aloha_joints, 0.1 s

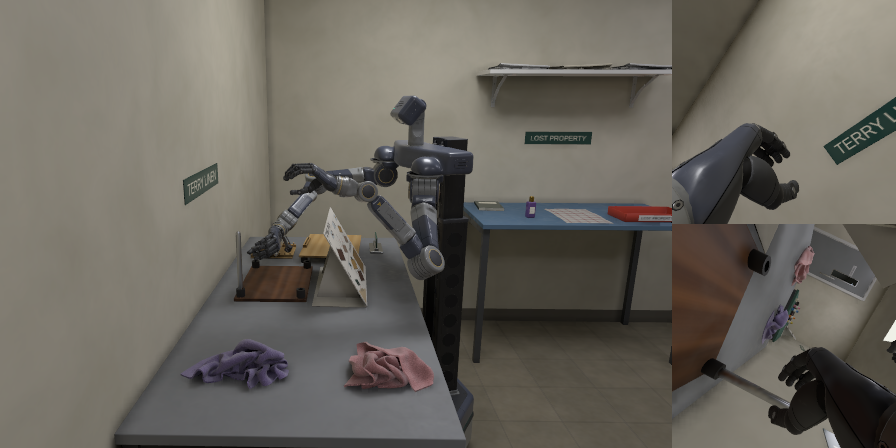R joints 13 81 -110 61 49 11 -40, 682 98 960, 91 31 -28, -33 94 -2, 37, tips 15 21 125, 21 73 126, 4 73 125, -13 73 121, -28 76 110. L joints 66 52 -47 112 38 -33 14, 579 320 1245, 92 -8 -38, -37 3 -93, 34, tips 15 -22 124, 21 -71 126, 4 -71 125, -12 -72 122, -27 -74 109. Torso joints 566. Base. Camera 821 1857 1508, -24 -94 -24, -97 24 0
[1.153, 0.916, -0.815, 1.955, 0.664, -0.582, 0.241, 0.35, 0.015, -0.022, 0.124, 0.021, -0.071, 0.126, 0.004, -0.071, 0.125, -0.012, -0.072, 0.122, -0.027, -0.074, 0.109, 0.231, 1.422, -1.925, 1.069, 0.854, 0.197, -0.707, 0.39, 0.015, 0.021, 0.125, 0.021, 0.073, 0.126, 0.004, 0.073, 0.125, -0.013, 0.073, 0.121, -0.028, 0.076, 0.110, 0.566, 0.000, 0.000, 0.000]

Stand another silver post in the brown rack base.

[1.152, 0.916, -0.815, 1.954, 0.662, -0.582, 0.241, 0.35, 0.015, -0.022, 0.125, 0.021, -0.071, 0.126, 0.004, -0.072, 0.125, -0.012, -0.072, 0.122, -0.027, -0.074, 0.109, 0.402, 1.352, -1.820, 1.234, 0.857, 0.121, -0.759, 0.39, 0.015, 0.021, 0.125, 0.021, 0.073, 0.126, 0.004, 0.072, 0.125, -0.013, 0.073, 0.121, -0.028, 0.076, 0.110, 0.566, 0.000, 0.000, 0.000]
